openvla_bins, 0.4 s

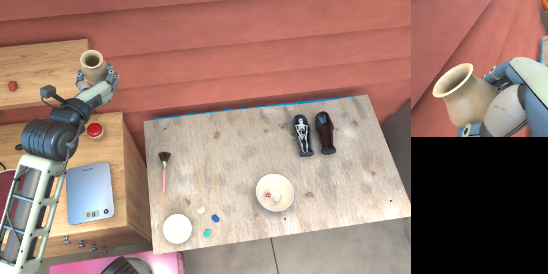R -270 -160 776, -31 -73 60, 95 -19 26, 52, tips 11 10 104, 17 74 105, 3 74 105, -11 72 102, -23 69 92. Camera 2026, 2 -40 -92

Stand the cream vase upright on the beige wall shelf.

57 108 142 124 146 112 117 128 128 128 128 128 128 128 128 128 128 128 128 128 128 128
